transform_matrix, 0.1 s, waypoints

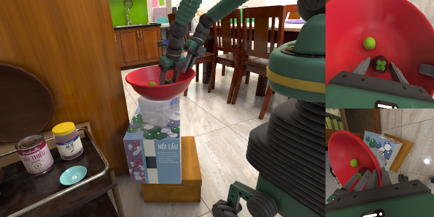R 625 118 652, 1 50 -86, -1 -86 -50, 15. L 602 245 621, 34 2 -94, 8 -100 0, 66. Base. Camera -120 704 920, 77 -45 -45, -53 -84 -7
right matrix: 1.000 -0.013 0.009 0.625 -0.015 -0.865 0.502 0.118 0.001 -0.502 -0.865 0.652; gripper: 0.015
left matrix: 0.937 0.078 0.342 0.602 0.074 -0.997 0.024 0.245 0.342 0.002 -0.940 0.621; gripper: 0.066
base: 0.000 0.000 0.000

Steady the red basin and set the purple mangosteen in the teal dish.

right matrix: 1.000 -0.019 0.009 0.625 -0.021 -0.863 0.504 0.118 -0.002 -0.504 -0.864 0.652; gripper: 0.010
left matrix: 0.936 0.085 0.341 0.602 0.080 -0.996 0.029 0.245 0.343 0.000 -0.940 0.621; gripper: 0.059
base: 0.000 0.000 -0.001
